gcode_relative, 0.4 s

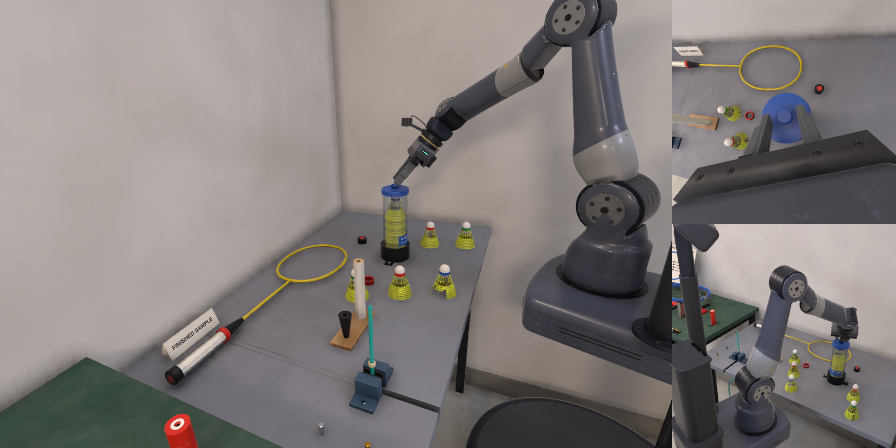R 572 21 249, 50 40 -77, 62 -78 0, 36. Base. Camera -30 882 526, 66 -66 -36, -72 -69 -6

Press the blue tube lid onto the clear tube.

G91 G1 X-56.1 Y-45.1 Z33.7
